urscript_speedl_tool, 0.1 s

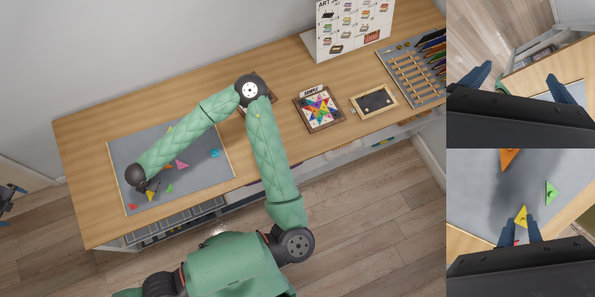R -317 1363 295, 1 100 0, 94 -1 -34, 24. L -752 1177 182, 0 100 0, 34 0 94, 110. Camera 2222, -1 95 32, 100 1 0

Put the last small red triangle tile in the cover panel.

speedl(in_tool([-0.206, -0.101, 0.006, 0.01, 0.05, -0.06]), a=5) # right
rq_move(200) # right
speedl(in_tool([0.000, 0.000, 0.000, 0.00, 0.00, 0.00]), a=5) # left
rq_move(0) # left
